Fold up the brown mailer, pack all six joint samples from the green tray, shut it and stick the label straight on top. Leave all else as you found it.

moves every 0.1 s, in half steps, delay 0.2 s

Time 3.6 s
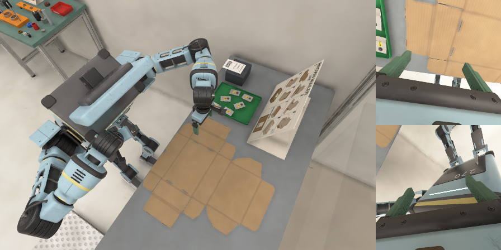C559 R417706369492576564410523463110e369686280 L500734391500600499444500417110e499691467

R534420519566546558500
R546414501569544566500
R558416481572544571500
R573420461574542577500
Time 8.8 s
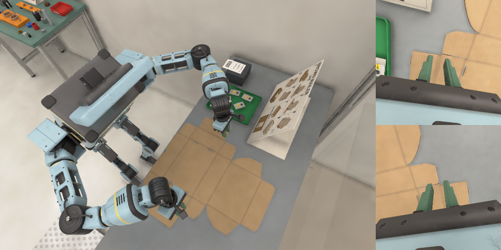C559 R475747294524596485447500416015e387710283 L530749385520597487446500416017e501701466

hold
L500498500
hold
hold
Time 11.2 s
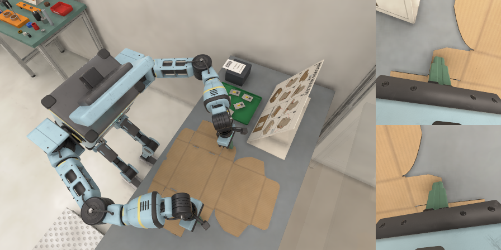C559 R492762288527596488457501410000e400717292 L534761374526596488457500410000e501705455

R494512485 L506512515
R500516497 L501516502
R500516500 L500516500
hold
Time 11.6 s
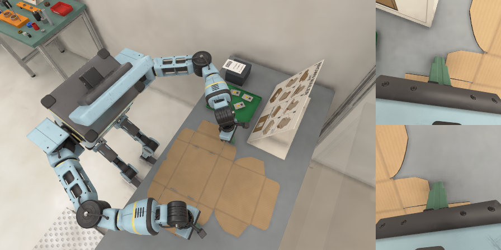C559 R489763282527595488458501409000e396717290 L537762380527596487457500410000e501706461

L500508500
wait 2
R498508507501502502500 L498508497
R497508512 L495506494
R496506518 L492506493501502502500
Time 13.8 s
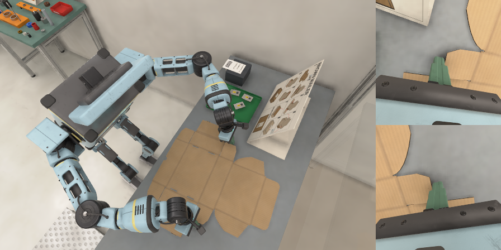C559 R488763284527596487456500410000e396716289 L536762379526596487456500410000e501705460

R509458518528500487500 L488458481472500513500
R514448532531498485500 L485448469468500514500
R521448545529498486500 L478448457469500515500
R529458559523500491500 L471456441477502512500e501490482
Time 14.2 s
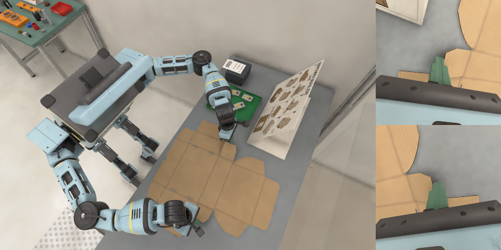C559 R489757287533595499456514411000e395717289 L534757376521595475457486411000e501706463

R536470568515500494500 L467472432488502507500e499488466
R536486573509500496500 L464486427492500503500e499492448
R536500573506500495500 L464502427494498502500
R534528569505500496500 L466528431494500502500
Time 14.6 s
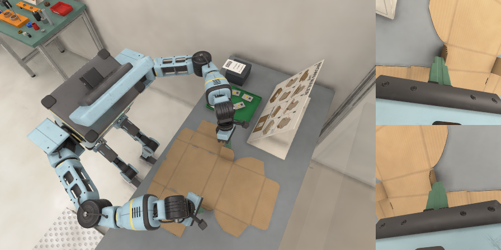C559 R495749300539591513458530414000e398716290 L528748364514591462458471414000e501705460

R531546562506500498500 L469548438495500504500
R522560546 L478560454497500502500
R513560528e507526510 L487560472
R507540512 L493538488497500500500e500514493
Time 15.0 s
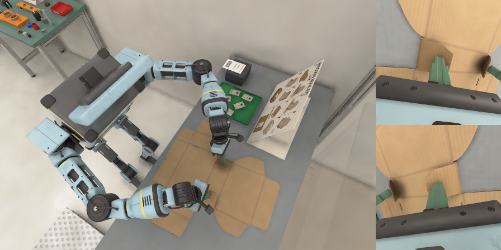C559 R502756314540590516459534416000e404719296 L521755350512590459459467415000e501708449

R501508502 L499508498
R497472492497498502500 L503474508504502499500
R490434480492498506500 L509436523510500497500
R477416455483500508500 L522416546517500492500
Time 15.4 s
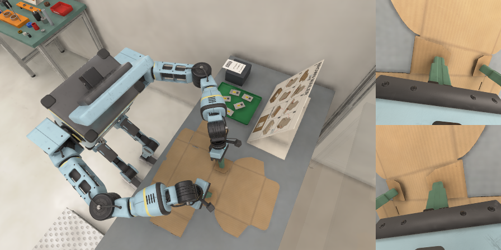C559 R503761316541590516459534415000e405722297 L521760348513590458459466416000e500710446

R464430437476500511500 L530430567524500489500
R451460427477500512500 L528460581524500489500e501458534
R437486432484500512500 L515486591521500492500
R417508455488500511500e439492451 L486506595518500497500
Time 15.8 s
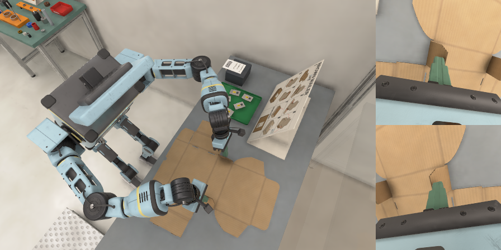C559 R497745305535594503457519412000e404713295 L525745358518594470457481412000e500702449

R402520478491498512500e426502448 L459518593516500501500
R397524499494500512500 L439524582511500502500
R402524513497500510500 L431524571510502503500
R404524522497500510500 L424524566508502504500e494504552
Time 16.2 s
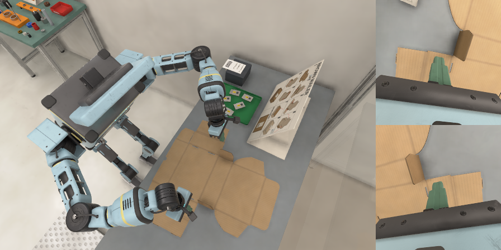C559 R479747297527596495456508410000e391711286 L521747378520596482456492410000e501699462

R401526524499500508500 L420522564508500504500e492498546
R400526527499500508500 L418522564508500504500
R400526527500500510500 L418524564508500504500
R403524527500498510500 L421526561508500504500
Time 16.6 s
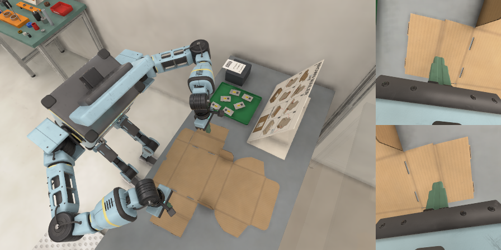C559 R458752301522597493456504410000e377714278 L504752392519597487456497410000e500700475

R412530526500498507500e440506487 L426530555506500505500
R443536517501500504500 L449536535
R476540511 L476540515
R495534506 L494536502e501510494
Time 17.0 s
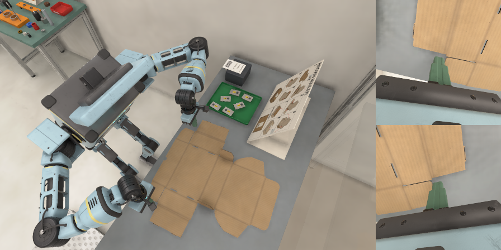C559 R439758306517598492456500410000e363716275 L488757405516598491456499410000e498702483

R500524503 L499524498501500502500
hold
R500508500
hold
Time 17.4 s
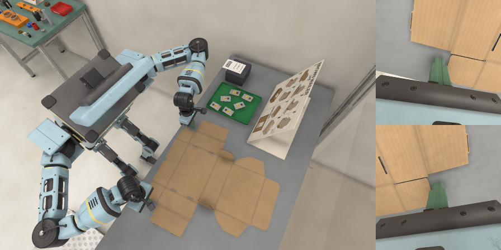C559 R437764307517598492456501410000e360719274 L487763405516598492456500410000e498704484

hold
R504508505 L494506489
R507506510 L491504482
R510506517 L489504476
R512506519 L492504479
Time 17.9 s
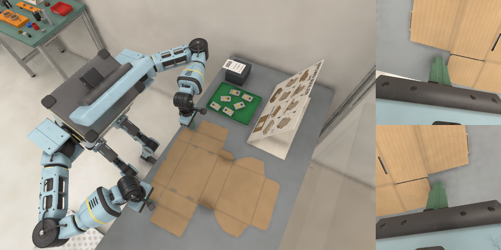C559 R437764307516598492456500410000e360719274 L487763405516598493456500410000e498704483

R509504516 L495504484
R508500511 L497500490
R508486511 L496486488
R508470514 L495468486
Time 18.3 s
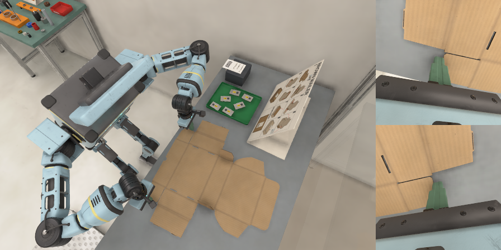C559 R438764309515598491456499410000e363719275 L485763402516599494456501410000e499704479

R509454523 L491452482
R511454524 L492452479
R504484509 L497484492
R496524488 L507522512e495506521
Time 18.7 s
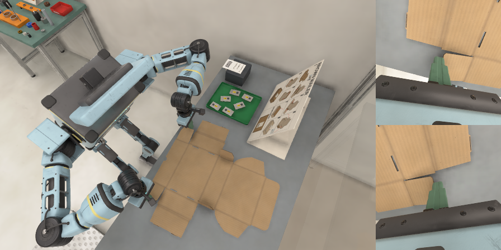C559 R439756310516598491456499410000e365717275 L485756401516598494456502410000e499701478

R491544482 L510544520
R494546485e482514499 L508544514
R499528498 L501530502
R506506511502500499500 L496508491498500501500
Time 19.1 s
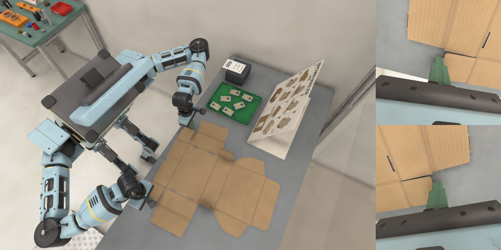C559 R438761308516598493456500410000e363718275 L486760403516598492456500410000e499702480

R508480517514500495500 L492478483486500505500
R509458518526500488500 L490458480472500513500
R515446531532500483500 L483448470468500517500
R522448543531500485500 L476450458469500515500
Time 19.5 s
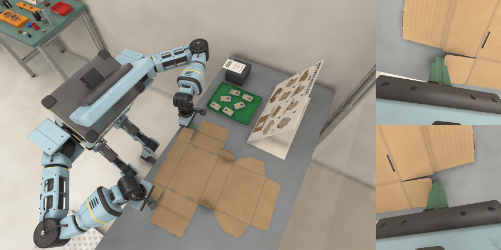C559 R439761310518598499456507411000e361718274 L485760401513598486456493410000e499704481

R529458559523498488500 L471458441478500511500
R534470569514498492500 L467470432486500508500e515484446
R536484573509500496500 L465486426491500504500e516482434
R536502573508500497500 L464502427492500503500
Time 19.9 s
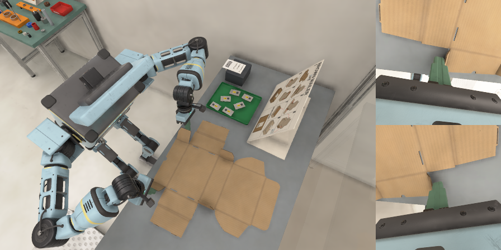C559 R443751320528595517458528414000e361718274 L480750391504595468458473414000e498703485

R534526569506500498500e552512516 L464528432494500502500
R531546562506500498500 L469546438494500502500
R522558546 L478558454
R514560529 L487560472
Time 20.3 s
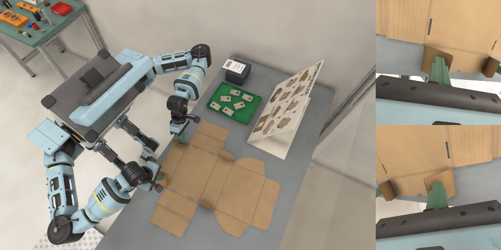C559 R451753335530593521459533415000e373719277 L473753376502593464459468415000e501702469

R505538514502500499500 L493540488498500501500
R500508503 L497510500
R495474494497500502500 L502476509504502499500
R489436478492500506500 L509436523510502497500
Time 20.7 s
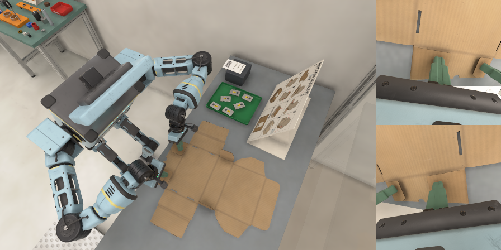C559 R454761340531592522459534415000e377724280 L471760371502592462459466416000e501707462

R477418455483500508500e502468496 L523418545517500492500e493440520
R467432435476500511500e484438489 L533430565523498488500e491442532
R468460417476500511500e466438485 L546458575523500488500e488464544
R474480405479500508500 L558482579519500488500
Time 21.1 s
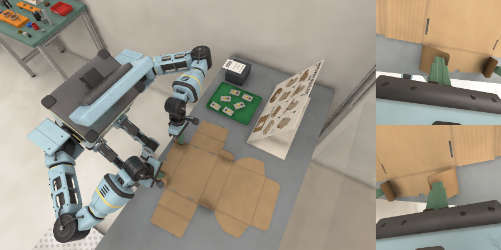C559 R450749333527595514458525413000e377719279 L474748378505595471457475413000e501700464

R489506398484500505500 L574506572516500488500
R505520396483502500500 L585518561510500487500
R513530396487502500500 L589528553507500490500
R514530402490500500500 L586530548506498491500e489516548
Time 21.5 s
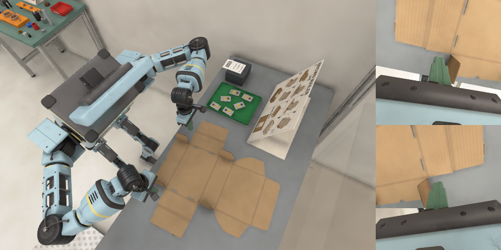C559 R446746313522597500457510410000e369711276 L487746393514598483456491411000e499696475

R516530404492500499500 L585530547504498492500e487514547
R516530404490500497500 L586528546504500492500e488516544
R517532405490500497500 L583532545504500495500
R515536416493500498500 L576534538504500495500
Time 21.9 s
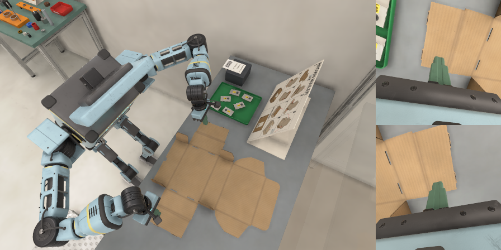C559 R449753291522597493456504410000e364714275 L506752404520597487456497410000e497700487

R511538444496502498500e497506500 L549540526
R506540478 L520540510500500497500
R502532496 L504532502
R500524503 L499520498
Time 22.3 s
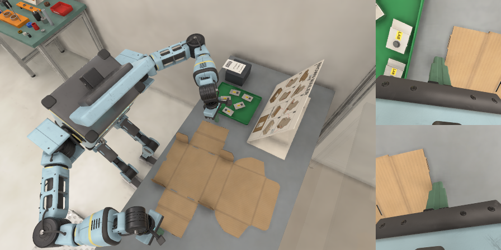C559 R452760277523597489456501410000e362716274 L519760411522597489456500410000e495705493

R501510502 L499510498
hold
hold
R506508505 L494506489
R512506509501498502500 L490504483
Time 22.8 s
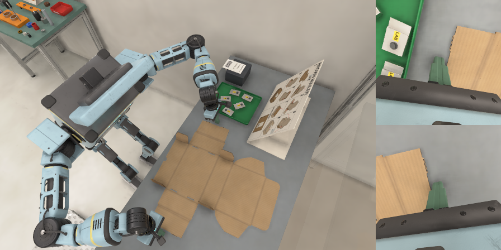C559 R452763277524596489456500410000e362718275 L520763411524596488456500410000e495706493

R515506516 L488504477
R514506519 L492504479
R512504516 L494502485
R510500513 L497500490
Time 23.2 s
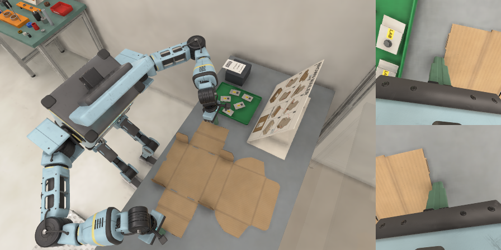C559 R453763278523597488456500410000e363718275 L518763409524597489456501410000e496706491

R508490514 L497488490
R508476514 L496474488
R510462520 L491462482496500501500e503478490
R512458526 L488458477
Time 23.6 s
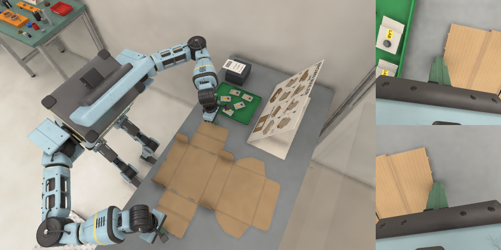C559 R454762278523597488456499410000e364718275 L518761408524597490456502410000e496706490

R514458532 L485458474
R514464529 L487464475
R500498500 L500496503
R487526472503498498540 L517524527
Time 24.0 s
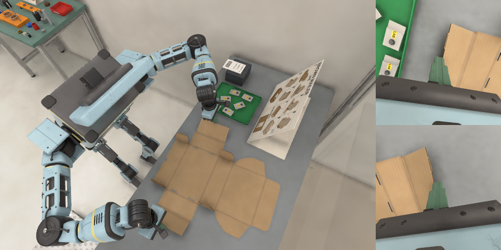C559 R455753281523597487456499410000e367714275 L517752405524597490457501410000e496702488

R498502487502500499540 L533504511
R518460524502500499540e521478505 L543466473
R537460557500500500540e547478513 L543462441
R548488574500500500540e555490517 L543484423
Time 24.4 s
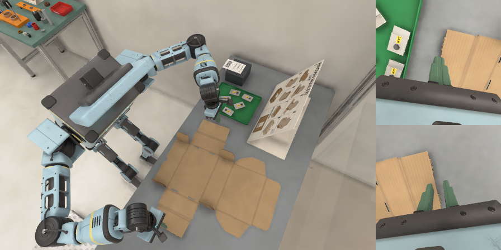C559 R455753280524597489456500410029e365715275 L521752407523597488456500410000e496703490

R551504582500500500540 L541498415
R552504583501500502535 L543502413
R553500585 L542500412e510494406
R553502585 L540502413e503492403
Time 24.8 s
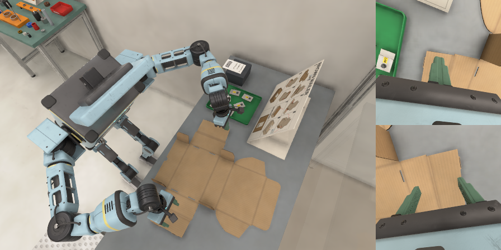C559 R463750293524596489456500410079e377712278 L529749393523597489456500410000e500700474

R550502585 L541504415
R549504583 L543510413
R548508579e561498545 L543516413
R548518574e556500545 L539518421
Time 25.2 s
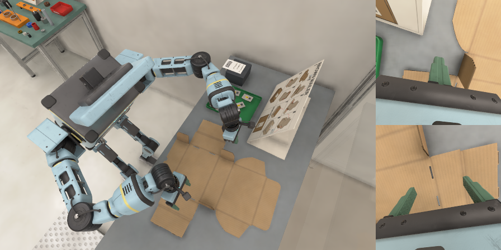C559 R476750314523597489456500410100e392712286 L539749372523597489456500410000e501699453

R547536570e552512546 L523512451
R541552562e546526545
R524536539e525518527
R508512514 L501500502
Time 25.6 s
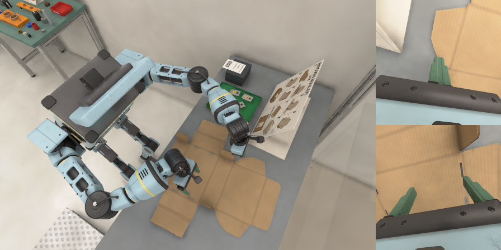C559 R486756329523597489456500410100e405712296 L546752359523597489456500410000e496702433

hold
hold
R504512502 L492502486
R507524502 L484502472
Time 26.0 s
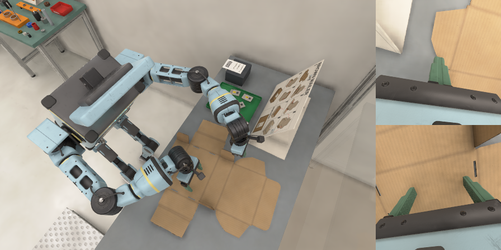C559 R488759332524597489456500410100e408715300 L546752359523597489456500410000e496702433

R503526500 L479504465
R502520499 L480502470
R500520500 L480504487
R500526500 L481504502
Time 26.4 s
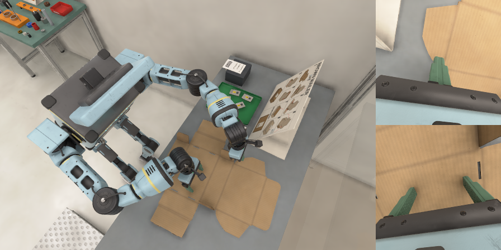C559 R489762333524596488457500410099e409717301 L543753353523597489456500410000e495703428

R500528500 L478498511
L474486512
L474474512e507478527
L471466514e506470528
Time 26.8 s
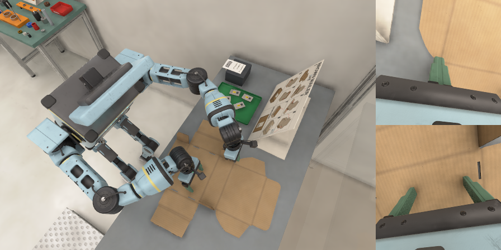C559 R489762333524596487457498410100e409717301 L537752354524596488456500410000e496703430

L459462518
L448462524
L440476527
L440484527
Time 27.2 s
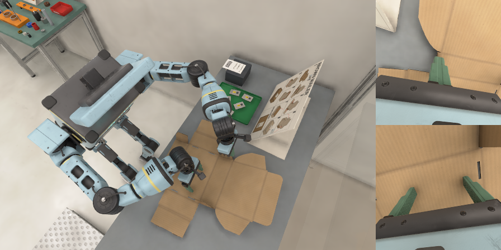C559 R489762333524596487457498410100e409717301 L530744357524596488456500410000e497697437

L463478525504500505500
L486472525
L472486536503500508500
L443512550504500509500e507496550
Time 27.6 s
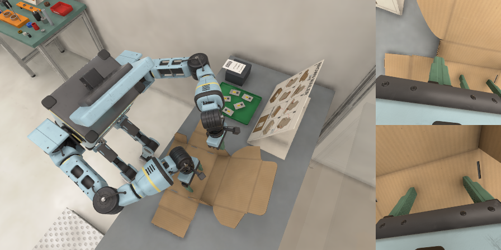C559 R489763333524596487457498410100e409717301 L521738363524596488456500410000e498694444

L426526558504500509500e507502557
L420528560504500509500e505502554
L420530560504500509500
L420526557504500509500
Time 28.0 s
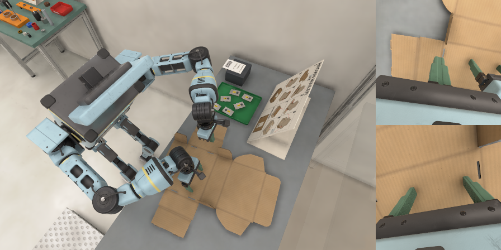C559 R489763333524596487457498410100e409717301 L508740374518598491456500410000e499693454

L418528554506502508500
L417528549505506506500
L413528544505508506500e500504520
L412526543505508506500e500500513
